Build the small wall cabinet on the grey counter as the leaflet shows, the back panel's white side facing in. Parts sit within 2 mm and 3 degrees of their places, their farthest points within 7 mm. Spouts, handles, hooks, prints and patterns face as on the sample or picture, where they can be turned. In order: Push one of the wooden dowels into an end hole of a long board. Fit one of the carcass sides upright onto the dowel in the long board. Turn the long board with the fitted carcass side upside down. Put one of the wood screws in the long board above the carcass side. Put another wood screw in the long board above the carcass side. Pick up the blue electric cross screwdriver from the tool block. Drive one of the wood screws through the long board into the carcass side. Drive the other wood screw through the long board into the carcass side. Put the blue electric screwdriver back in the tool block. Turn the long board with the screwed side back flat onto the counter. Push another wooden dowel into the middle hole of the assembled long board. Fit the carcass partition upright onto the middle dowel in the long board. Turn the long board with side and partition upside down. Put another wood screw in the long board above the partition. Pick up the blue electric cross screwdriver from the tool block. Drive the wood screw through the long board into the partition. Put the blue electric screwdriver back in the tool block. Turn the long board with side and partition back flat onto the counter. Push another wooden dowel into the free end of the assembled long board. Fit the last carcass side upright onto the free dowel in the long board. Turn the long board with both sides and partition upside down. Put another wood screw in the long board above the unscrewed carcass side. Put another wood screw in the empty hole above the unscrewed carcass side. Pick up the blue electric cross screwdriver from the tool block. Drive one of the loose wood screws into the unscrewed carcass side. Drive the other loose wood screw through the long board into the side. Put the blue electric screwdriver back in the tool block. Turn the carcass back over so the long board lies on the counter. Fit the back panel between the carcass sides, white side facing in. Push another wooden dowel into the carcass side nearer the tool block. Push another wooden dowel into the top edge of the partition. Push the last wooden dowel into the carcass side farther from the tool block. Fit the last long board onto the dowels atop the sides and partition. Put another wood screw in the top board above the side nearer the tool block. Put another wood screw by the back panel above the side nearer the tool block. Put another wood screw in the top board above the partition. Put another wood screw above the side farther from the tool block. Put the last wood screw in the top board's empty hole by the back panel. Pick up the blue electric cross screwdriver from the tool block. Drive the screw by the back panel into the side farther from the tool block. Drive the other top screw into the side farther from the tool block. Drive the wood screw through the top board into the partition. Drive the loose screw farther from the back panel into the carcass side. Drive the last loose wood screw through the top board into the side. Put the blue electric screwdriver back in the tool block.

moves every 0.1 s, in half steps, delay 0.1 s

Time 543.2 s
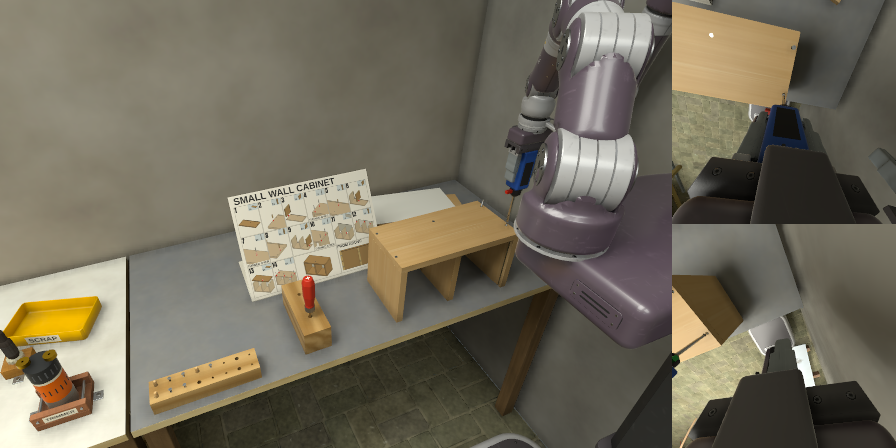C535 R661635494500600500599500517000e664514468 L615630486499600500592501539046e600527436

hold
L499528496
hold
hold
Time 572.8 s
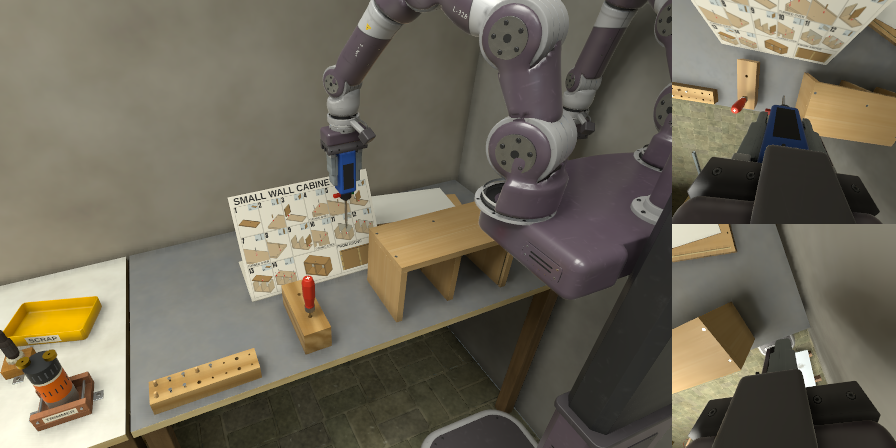C535 R652635516500600500599500517000e656514490 L501622467502600501592498538046e536515433

L429562464
L429564464
L429562464
L436556467
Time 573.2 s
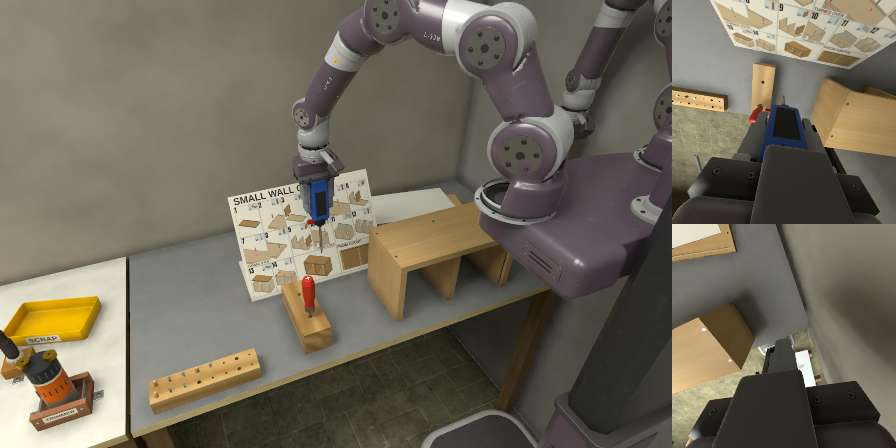C535 R652635516500600500599500517000e656514490 L485636460502600501592498538046e523527432

L445548471
L462534479
L478520485498500500500
L490508492
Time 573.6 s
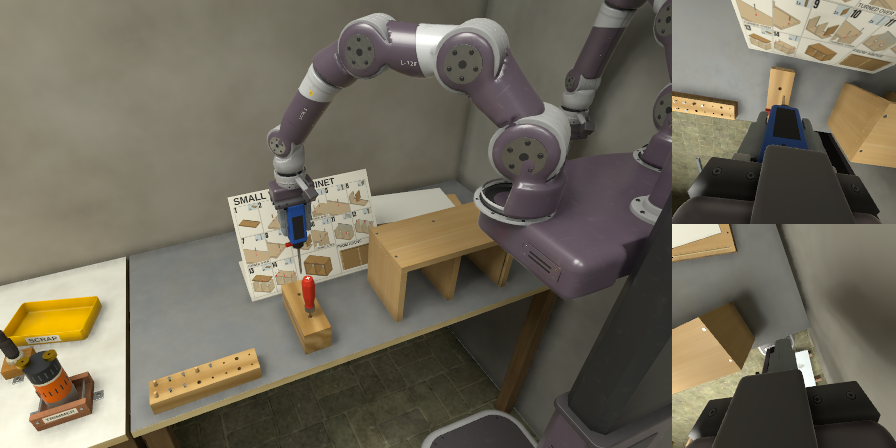C535 R652635516500600500599500517000e656514490 L473647454502600501592498538046e514538430

hold
hold
hold
hold
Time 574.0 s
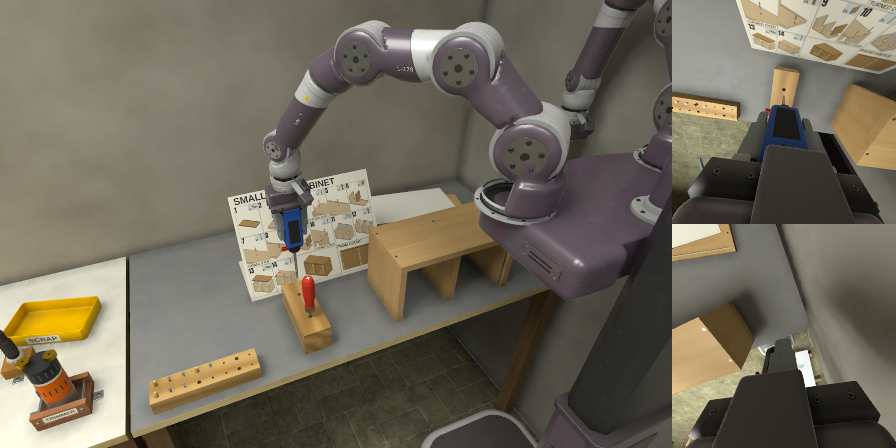C535 R652635516500600500599500517000e656514490 L472649453502600500592498538046e513540430

hold
hold
L504496499
L506494500
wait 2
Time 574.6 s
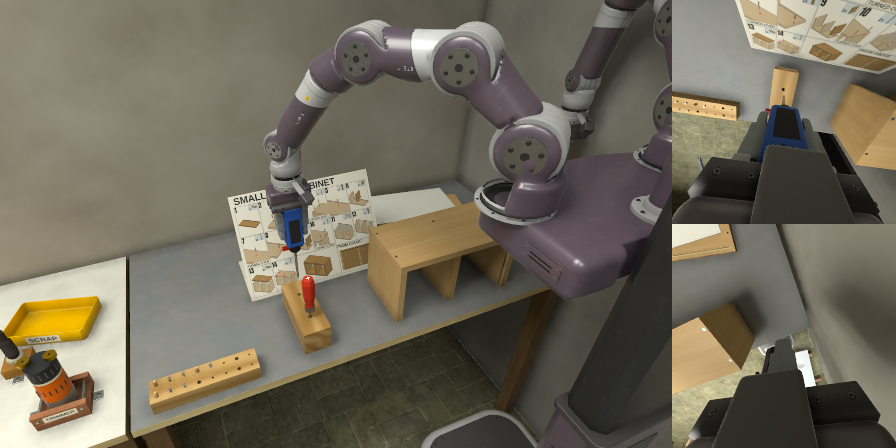C535 R652635516500600500599500517000e655514490 L472649453502600500592498538046e513540430

hold
L501512498
L501528498
L503540497
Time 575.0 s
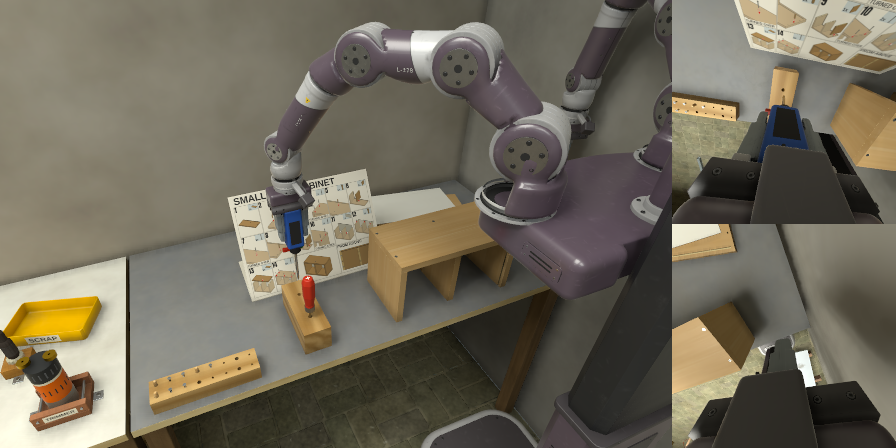C535 R652635516500600500599500517000e655514490 L472651453502600500592498538046e512541431

L503544497
L503540497
L501530498
L501520498
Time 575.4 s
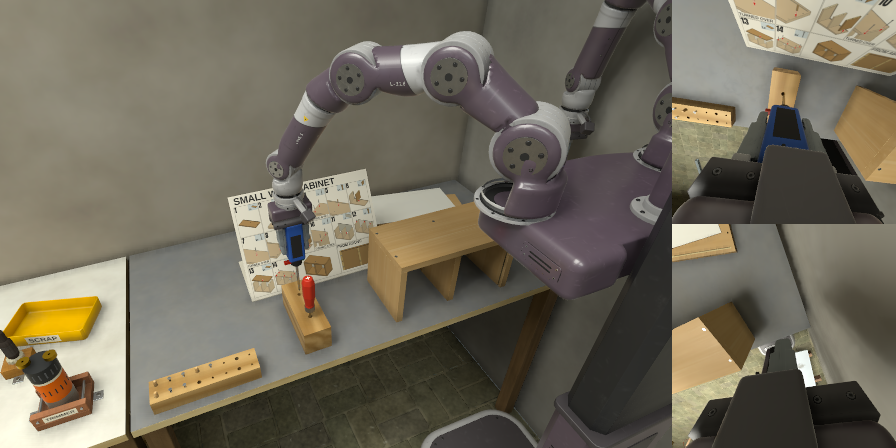C535 R652635516500600500599500517000e656514490 L472660453502600500592498538046e510548432

L504514499
L504510499
L502508500
hold
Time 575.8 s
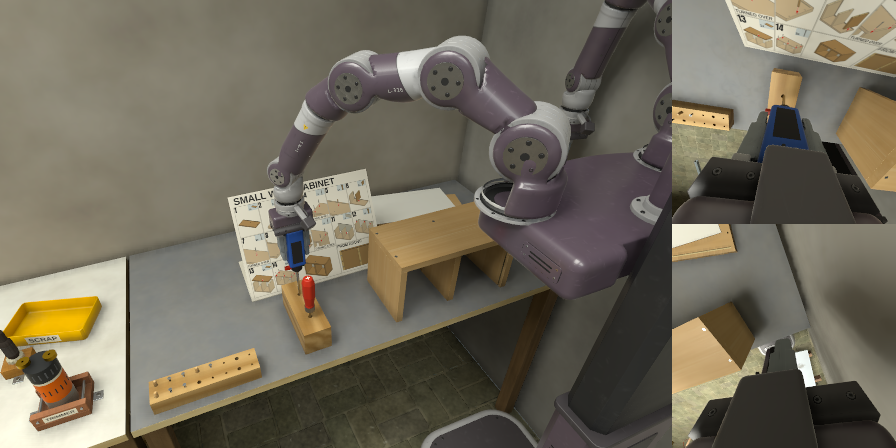C535 R652635516500600500599500517000e656514490 L472664453502600500592498538046e510552432

hold
hold
L504508499
L504520499
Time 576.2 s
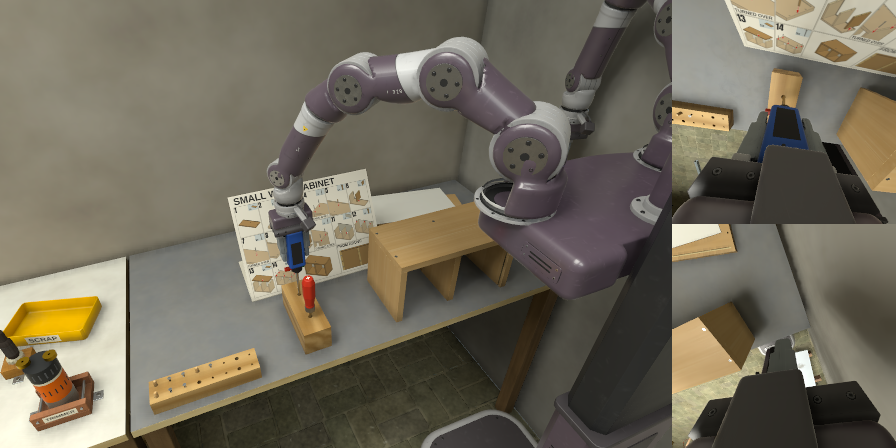C535 R652635516500600500599500517000e655514490 L472665453502600500592498538046e509553432

L502530500
L502536500502500500500
L502538500
L502532500
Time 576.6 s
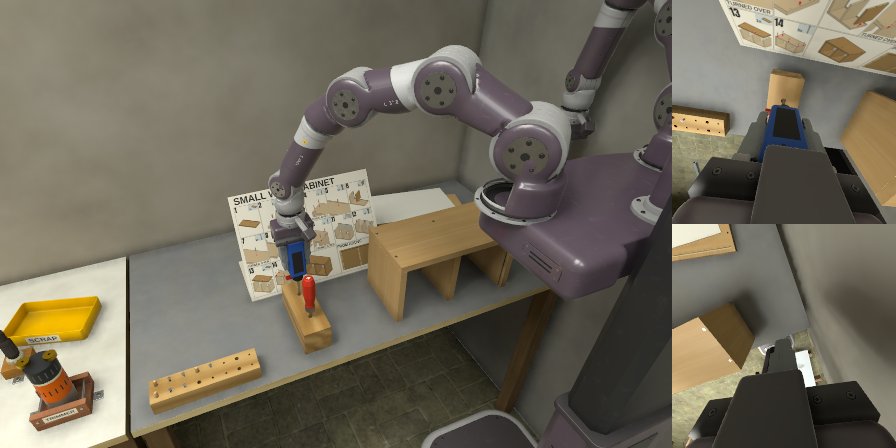C535 R652635516500600500599500517000e655514490 L472673453502600499592498538046e508559433

L502522500
L502512501
L500504502
hold
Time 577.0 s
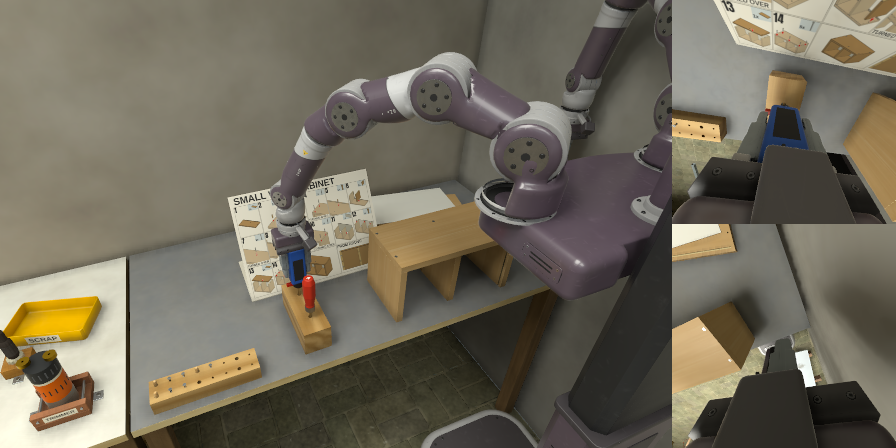C535 R652635516500600500599500517000e655514490 L472678453502600500592498538046e508564433

hold
hold
L500500502500500502520
hold
L504500499
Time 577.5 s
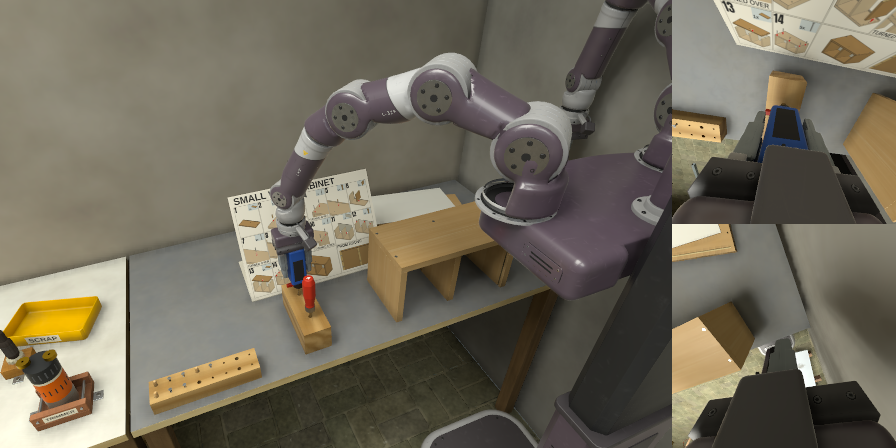C535 R652635516500600500599500517000e655514490 L472678453501600500592499538066e508565433

hold
hold
hold
hold
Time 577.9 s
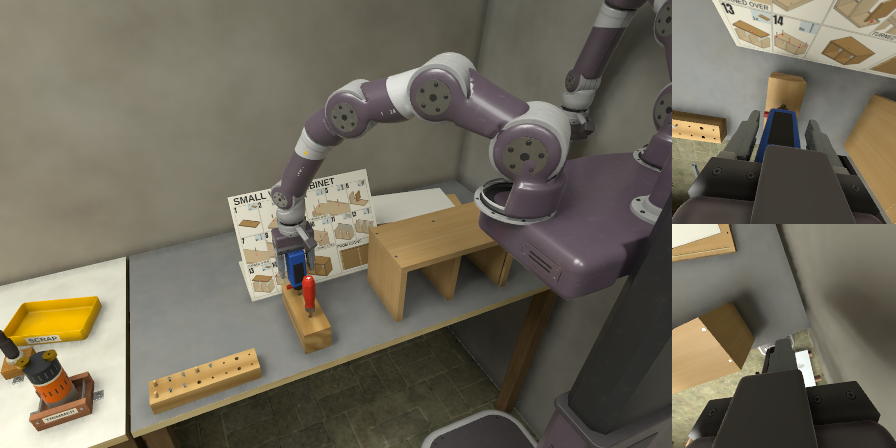C535 R652635516500600500599500517000e656514490 L472678453501600500592499538066e508565433

hold
R488508495500500506500 L502490500
R472516488500500515500 L502478500
R454528483500500525500 L501464498
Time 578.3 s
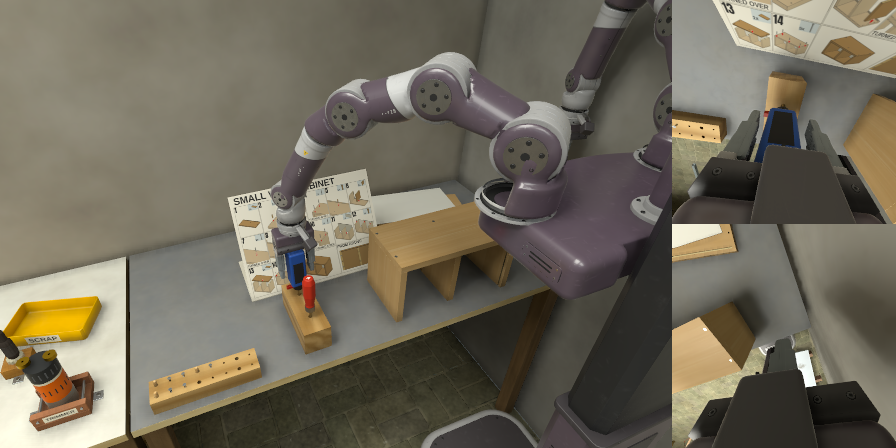C535 R651636516498600500599502517000e655514490 L472678453501600500592499538066e508564433

R436540477498498533500 L503452497
R417552472499498544500 L503440497
R403558467499498552500 L506432499
R407552468500500549500 L517432502
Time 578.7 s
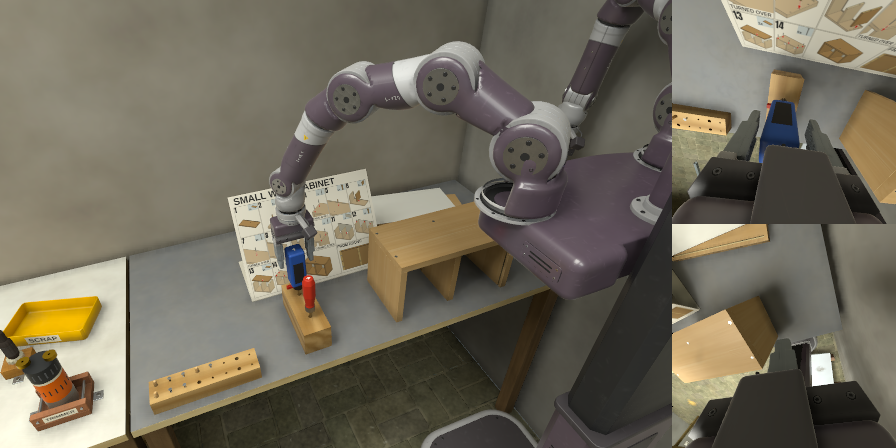C535 R637644511475597498595525518000e654523491 L472668453501600500592499538066e509555432

R419544473501500545500 L533436506501500498500
R439532480501500535500 L557446512503500497500
R464520486502500522500 L580456521507500494500
R483510492501500512500e501526489 L601468526519498487500e520470505
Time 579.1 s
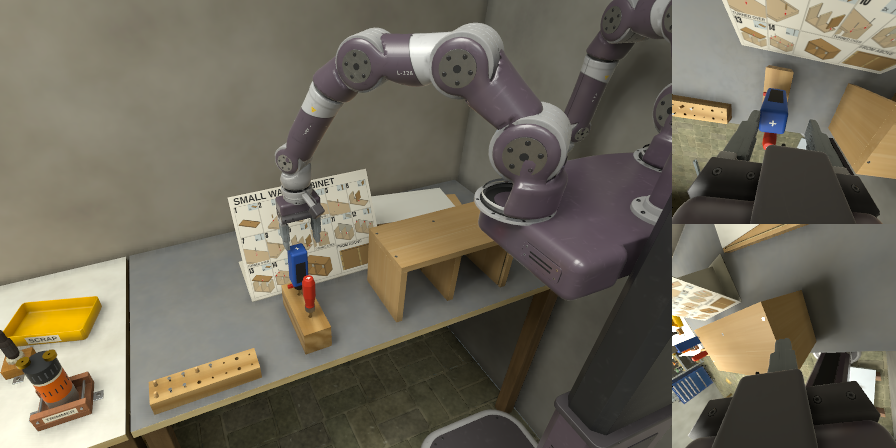C535 R619654506447585498583553518000e653540490 L479655454501600501592498538066e514541432

R497500495 L615482531532496480500
L619496532544492470500
L616506533553492464500
L601514534555492464500
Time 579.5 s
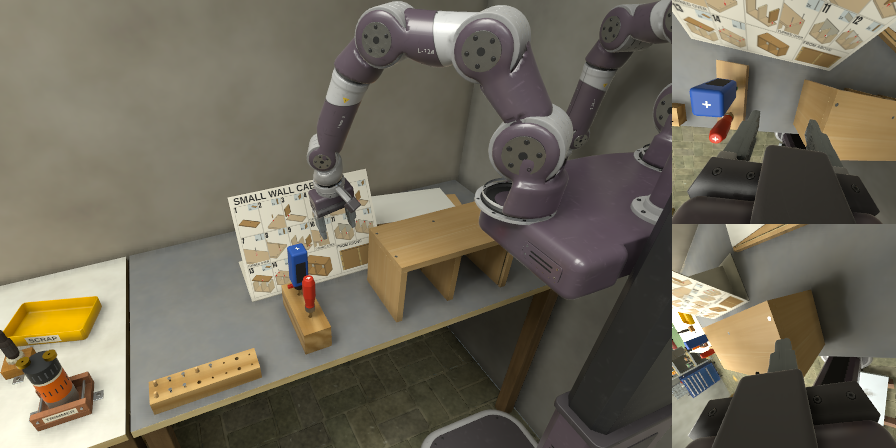C535 R617656505442582498580557519000e653543488 L502651461515596522589477539066e521534430

L584516532548494469500
R500500500 L564516523537494476500
L541510514525496485500
L522504507515498492500
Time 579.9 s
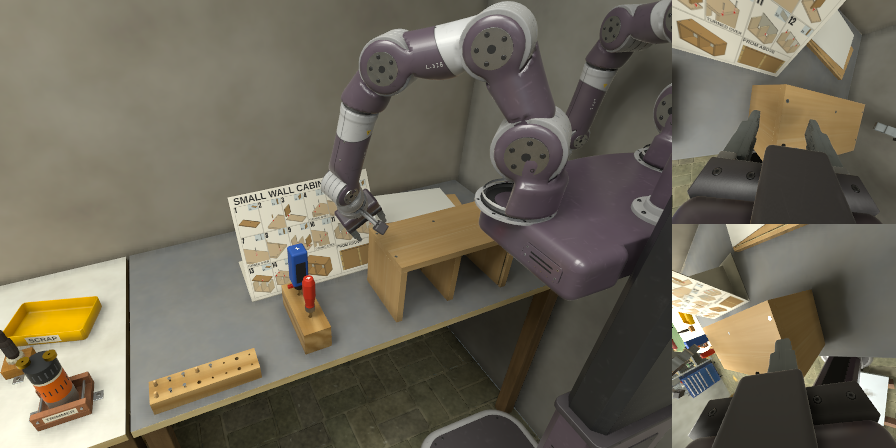C535 R616656505442582498580557519000e653543488 L520654467533578553579446530066e522544425

L510500499
hold
Le513510493
Le511506493
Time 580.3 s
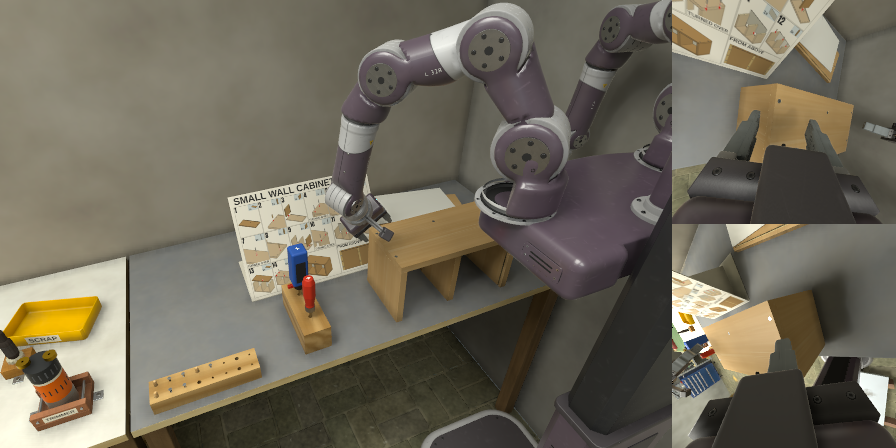C535 R616656505442582499580557519000e653543488 L523655468535573558576442528066e522546424

hold
L502498500
hold
B492500500
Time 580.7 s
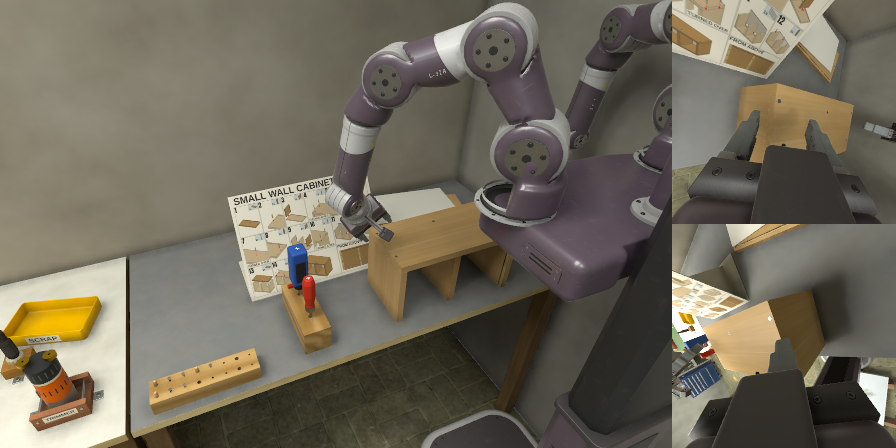C535 R616656505442582499580557519000e653543488 L523655468535573558576442528066e523547423

B477500500
B462501500
B456501500
B457501500
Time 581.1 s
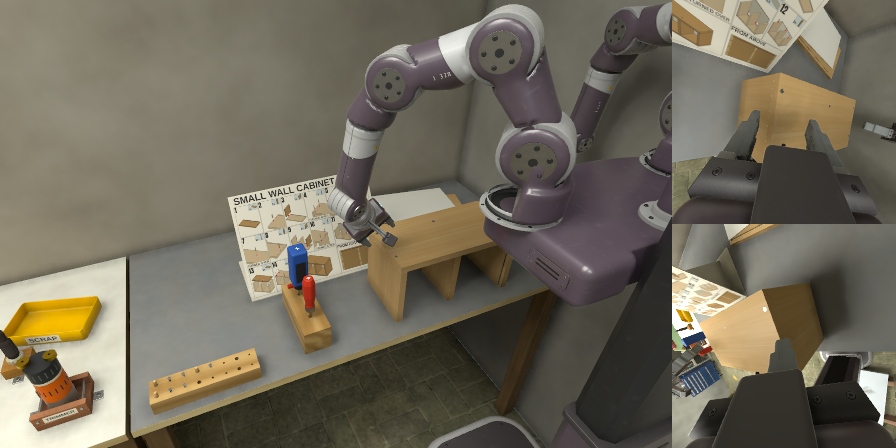C535 R619657499442582498580557518000e657542479 L526655461535574558576442528066e526547414

B466501500
B484501500
hold
hold
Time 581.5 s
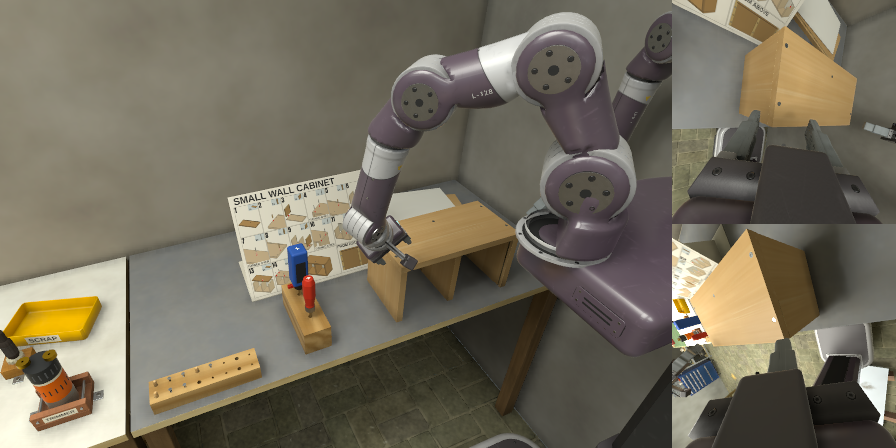C535 R625655481442581499580557519000e661543466 L532654444535573559577442527066e531547401

hold
R504496493
hold
hold
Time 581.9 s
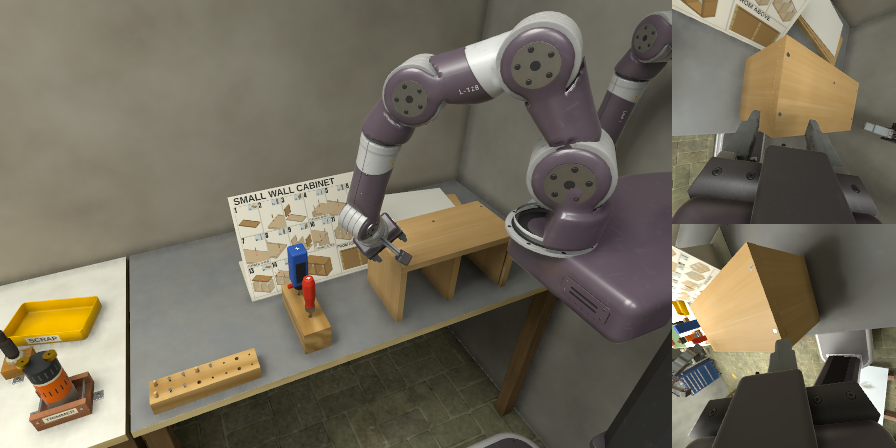C535 R624656486442582498580557519000e661543467 L530655448535574558576442528066e531547402

hold
hold
hold
R500500500 L500500500500500500460
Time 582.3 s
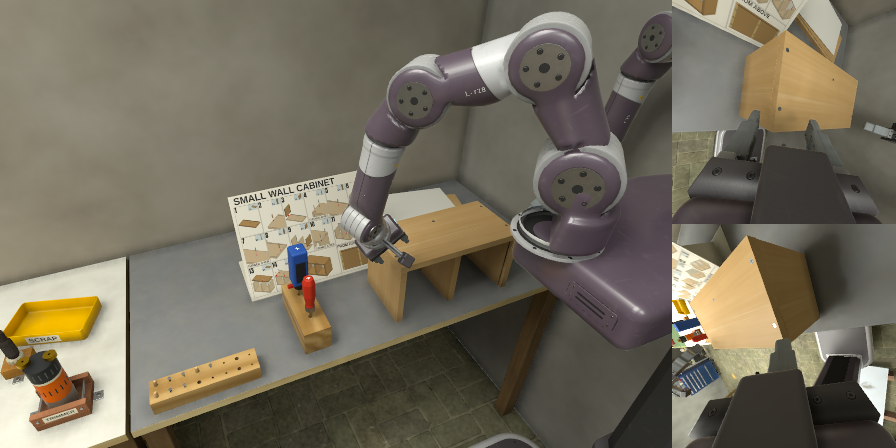C535 R624656484442582499580557519000e661543467 L531655446535573558576442528066e531547402

R500498498 L500498494500498500460
R499496496500498500500 L500498492500498500460
R498498499 L499498494500500500467
L500498498500500500500
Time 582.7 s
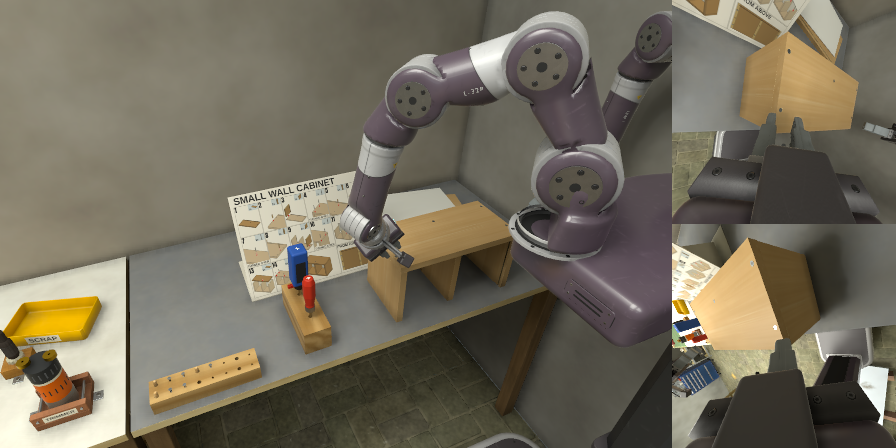C535 R624656484442582498580557519000e661543467 L530655446535574558576442528024e531547401

R500500500500500502500
hold
hold
hold
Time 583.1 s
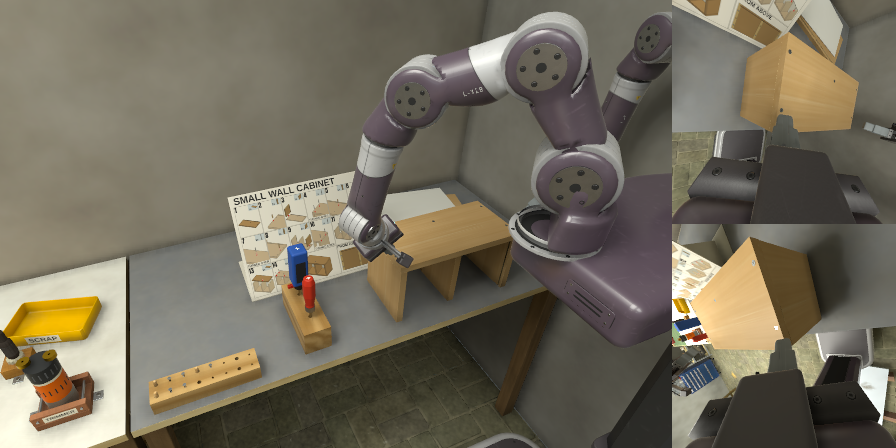C535 R623656485442581498580557520000e660543467 L530655446535574558576442528000e531547401

L501498498
hold
R502498500
L501500498
hold
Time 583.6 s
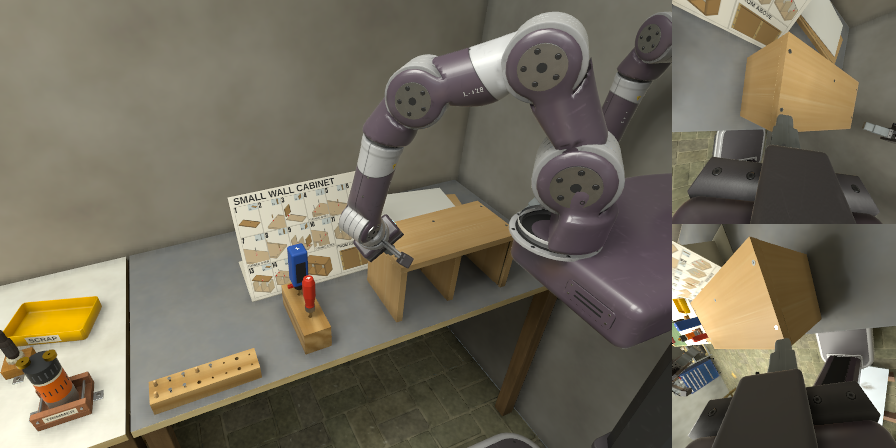C535 R623656484442581498579557520000e661543467 L530655446535574558576442528000e531547401

L501498498
hold
hold
R500508500 L500510500
R496520501 L500524502
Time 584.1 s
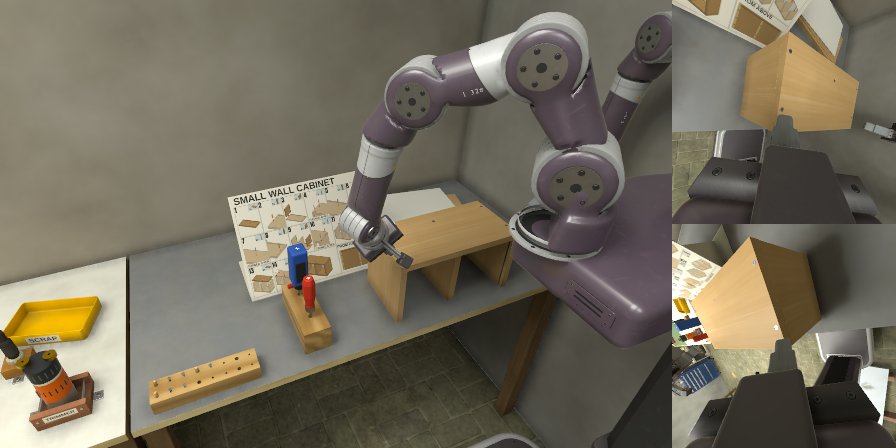C535 R623656485442581498579557520000e661543467 L530655446535574558576442528000e530547401

R492534502 L499538502
R491540504 L499546502
R490538502 L503544503
R491532498 L507534502
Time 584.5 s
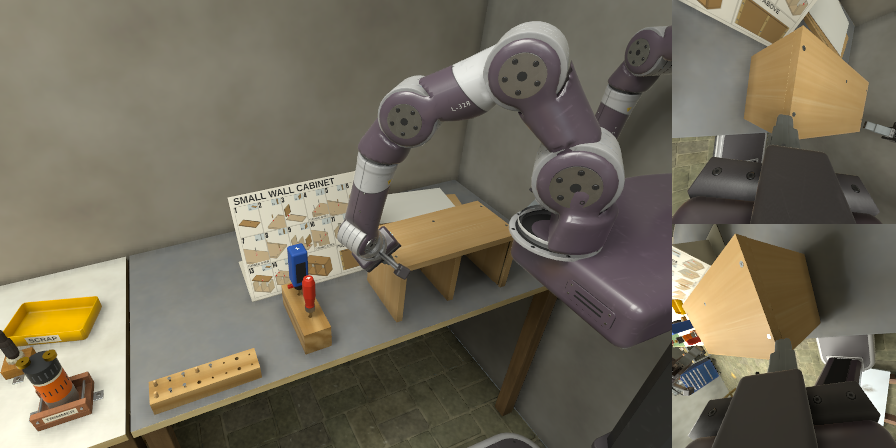C535 R621664486442581498579558519000e659550469 L530664447535573558576441528000e529555403

R492522494 L513524503
R490512492 L516512504
R487504491 L517504504
R488500493 L516500504
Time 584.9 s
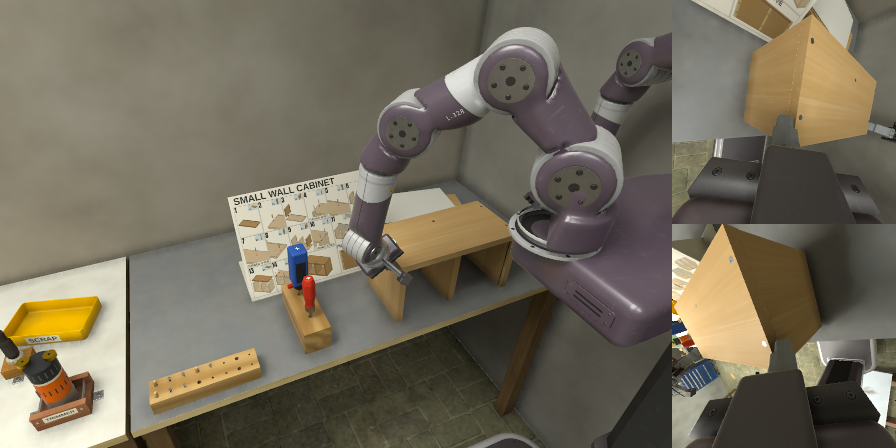C535 R619668485442581498580557519000e657555469 L532669448535574558576442528000e529560404

R488500493500500500500 L517500504
R488500493 L517500504
R488500493 L517500504
L516500504
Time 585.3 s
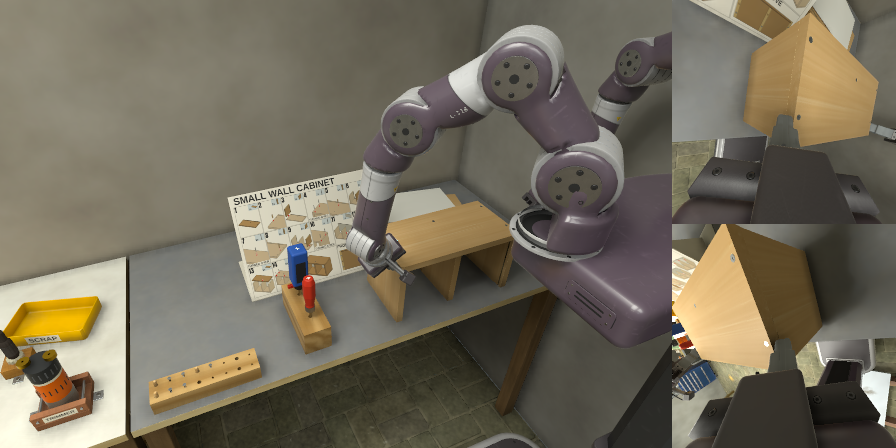C535 R618668484443582499580556520000e655555468 L533669448533574558577443529000e530560405

hold
hold
R490488494 L517490502
R490476494 L517476502
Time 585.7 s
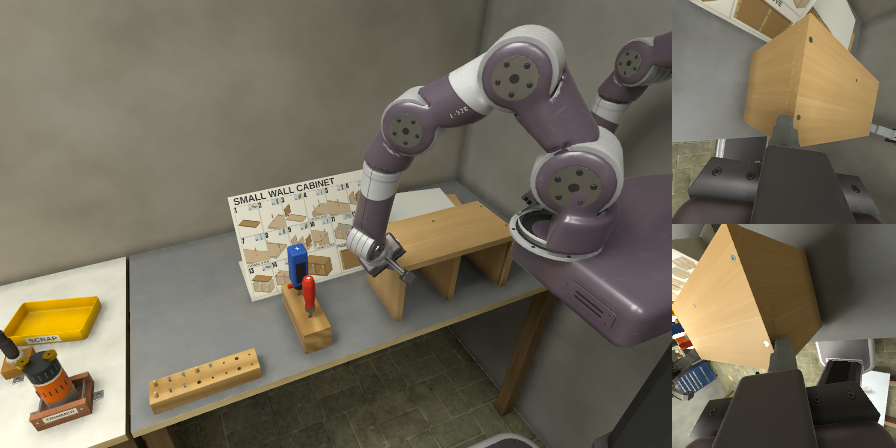C535 R617668484443582499581556520000e655555468 L532669449533575558577443529000e530559405

R490456492 L519456501
R492442492 L518442499
R492438492493500504500 L520438499498502492500
R489442497488502501500 L519442503493502489500
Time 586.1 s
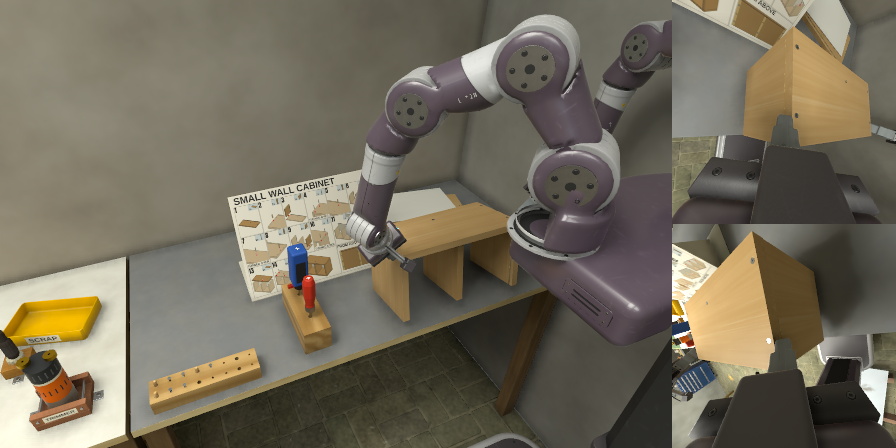C535 R617659484444583498581555520000e655547466 L532660449533575557577444530000e532552404

R486458501479502497500 L516458513484502485500
R481474507469500493500 L513472517475502482500
R481486507465500492500 L515486519472502480500
R483492506467502494500 L515494517475502482500
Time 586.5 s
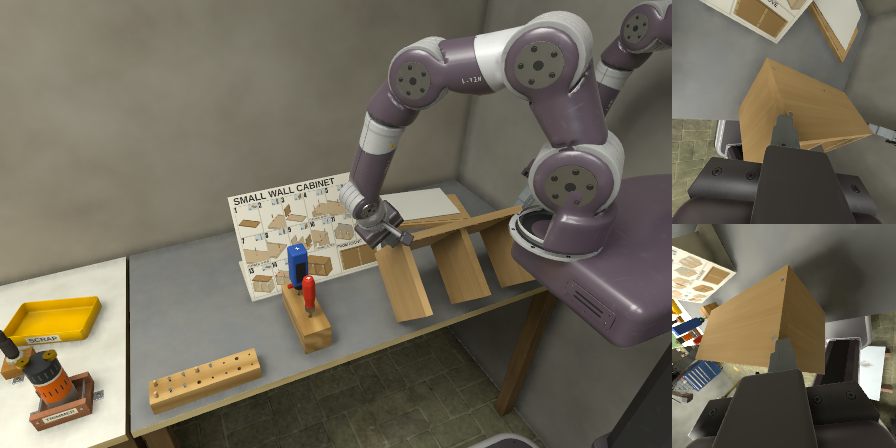C535 R617652486450585484585551510000e653539470 L531652451538581544573444540000e532542408

R485494500477502498500 L517496510482502484500
R490494494486502501500 L517496504491500488500
hold
L520494499500500494500
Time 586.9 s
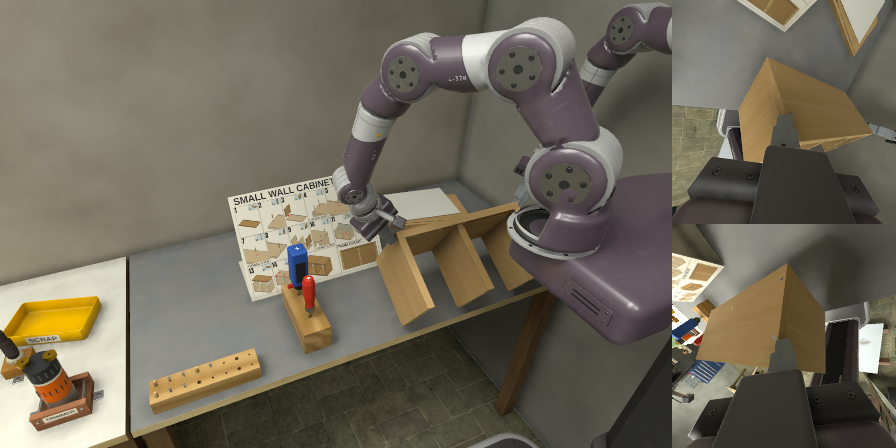C535 R616652488455585473588548502000e651541476 L531653453543584533570446546000e531542413

R491494490497500505500
R490494492
hold
hold
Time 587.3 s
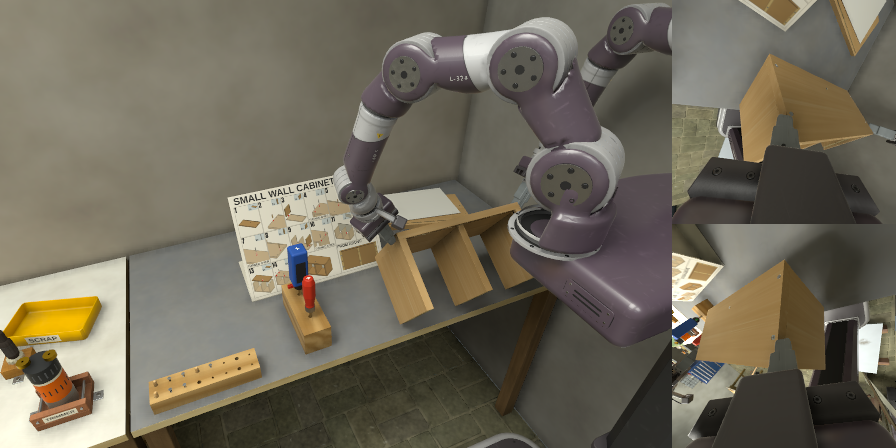C535 R616652488455585473588547503000e651541476 L531653452542584533571447547000e531542414

hold
hold
R490496492 L519498501
R489500497 L518502506
R486506501 L516508513
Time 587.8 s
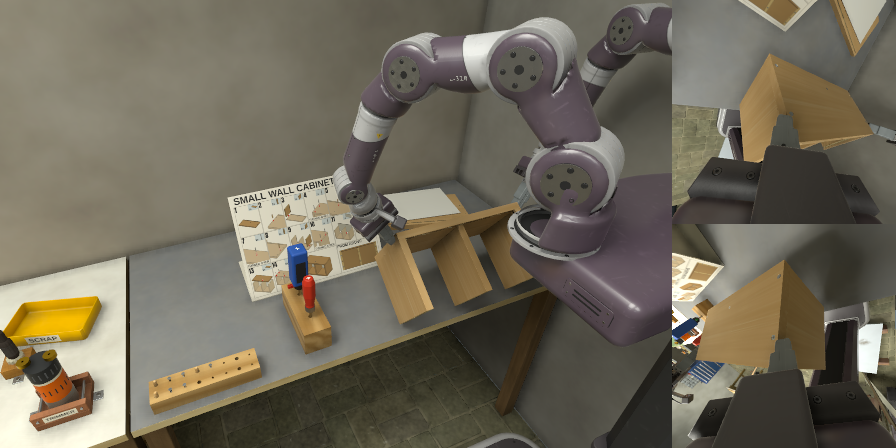C535 R616653488455585473588548503000e651541476 L531653453542584533571447547000e531542414

R485512508 L513512517
R481512515498502507500 L508514525504500493500
R477510524502502508500 L504512532509500496500
R475510533506502509500 L502510541512502497500
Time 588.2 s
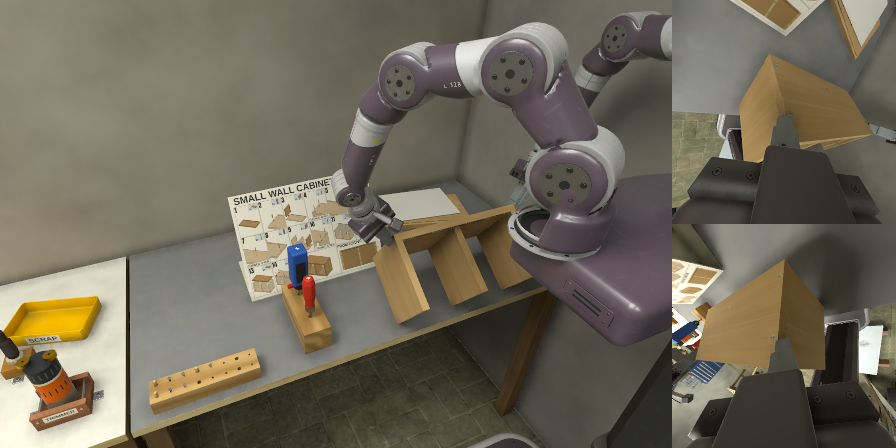C535 R615656491455585473588548503000e650545478 L529657456542584534570446546000e530546416

R472512538506500509500 L500510548514502499500
R471512542508500508500 L499508552516500500500
R470510543511502510500 L499508552517500502500
R470512543511502512500 L498510550519500501500
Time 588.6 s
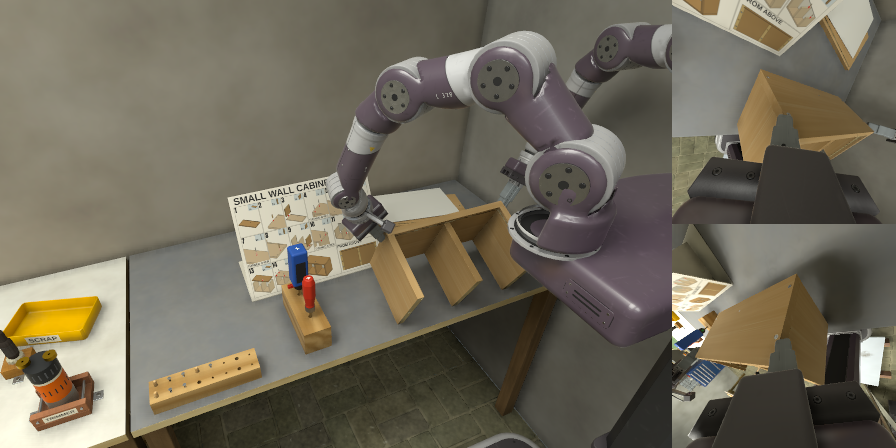C535 R611659501452585478586550506000e649551480 L525660466540582541572445541000e529552419

R471516540513500511500 L500514548521502501500
R472522536513500511500 L501518545521502501500
R473524534515502511500 L502520541521500501500
R477530524515502511500 L506526533519502501500
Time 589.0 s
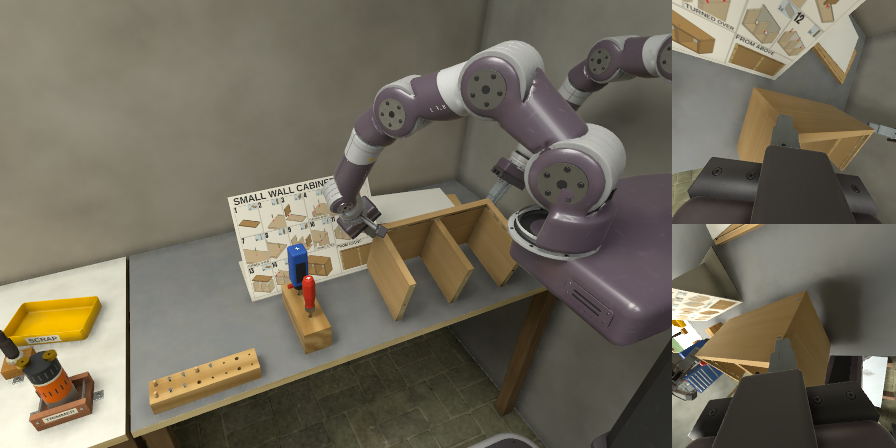C535 R607663511448585486584553511000e648558482 L521665476536578551575444534000e529561421

R483532513513500509500 L510528522517502502500
R488530501508498508500 L514526513514502499500
R490524494504500507500 L514520507512502497500
R492516492501500506500 L515512502
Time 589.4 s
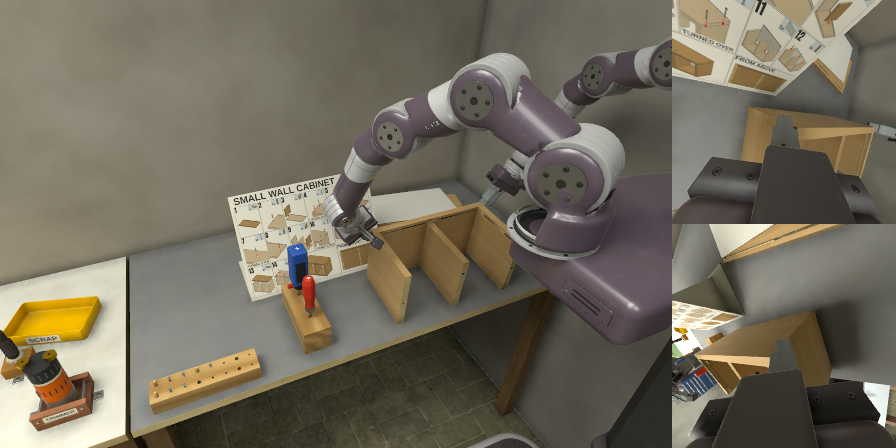C535 R604670517445584495582555516000e648565482 L519672481533574559578444528000e529570421

R494508491 L515504500
R494502493 L515498502
hold
hold
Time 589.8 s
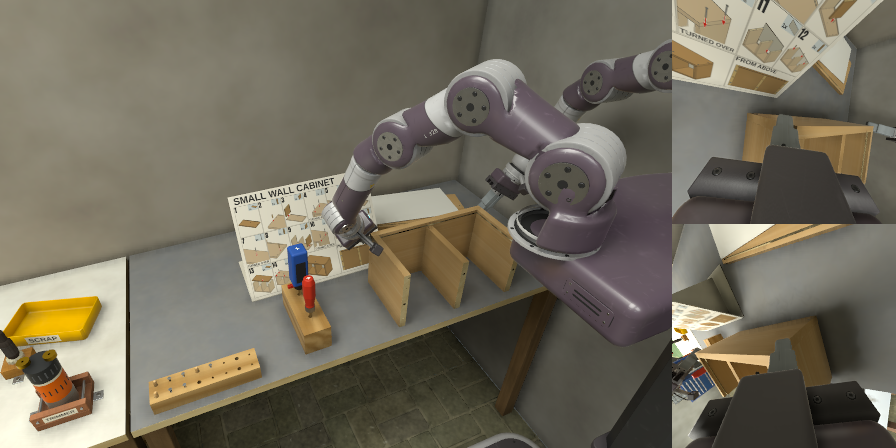C535 R604673517444583496581556517000e649568482 L519674481533573561578443526000e529574421

R499502494 L510498499
R503502495 L505498497
R512502497 L500498492
R521502493 L496500483
